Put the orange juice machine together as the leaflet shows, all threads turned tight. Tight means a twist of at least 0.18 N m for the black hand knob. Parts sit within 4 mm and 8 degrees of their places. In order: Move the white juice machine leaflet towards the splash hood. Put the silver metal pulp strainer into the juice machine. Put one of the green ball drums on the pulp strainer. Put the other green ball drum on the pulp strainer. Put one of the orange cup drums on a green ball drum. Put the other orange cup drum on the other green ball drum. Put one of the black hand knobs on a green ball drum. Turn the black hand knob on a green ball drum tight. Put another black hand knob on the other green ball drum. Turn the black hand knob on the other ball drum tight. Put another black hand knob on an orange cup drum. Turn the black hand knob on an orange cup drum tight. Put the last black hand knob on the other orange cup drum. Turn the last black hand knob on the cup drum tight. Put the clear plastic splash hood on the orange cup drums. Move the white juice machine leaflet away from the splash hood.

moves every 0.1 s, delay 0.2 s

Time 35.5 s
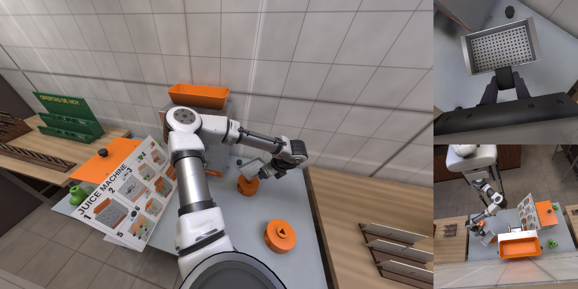C541 R550634353484594530588500548032e474550327

R500500500501500500500
hold
B499501500
R500499500 B494505500
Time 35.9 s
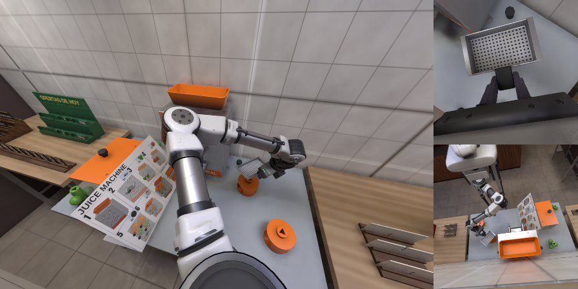C541 R550634353484594530588500548032e474550327

B484512500
B473521500
B464529500
B457535500
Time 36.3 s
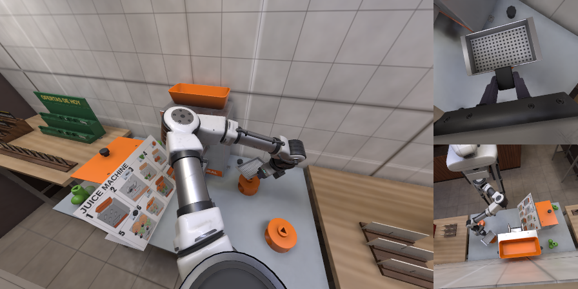C541 R550634353483594530588500548032e472550325

B453539500
B452540499
B453539499
B457535500
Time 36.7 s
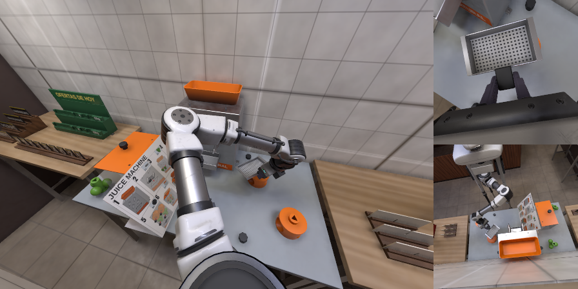C541 R550634353484594531588499548032e471550325

B463529500
B472522500
B483514500
hold
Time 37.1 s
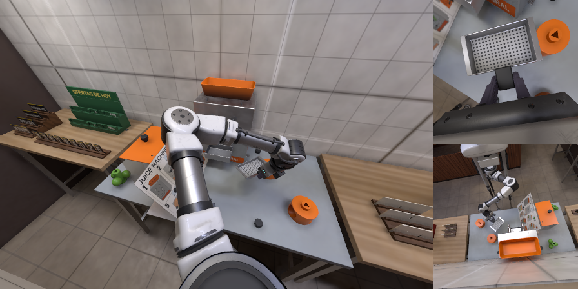C541 R550633353484594531588499548032e475550327

hold
hold
hold
hold
